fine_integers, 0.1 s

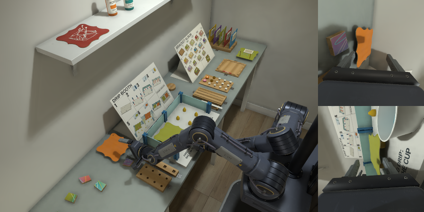R 512 101 58, 98 1 -21, -21 0 -98, 70. L 751 323 57, 94 0 -34, 34 0 94, 95. Base. Camera 121 834 1097, 43 -58 -69, -83 -55 -6
51182,10106,5817,-13734,13560,-10891,7001,75141,32290,5730,14609,14636,10209,9541,0,0,0

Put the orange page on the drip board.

50496,10163,5829,-13719,13556,-10886,7001,75376,32233,5295,14617,14633,10218,9541,13,0,0
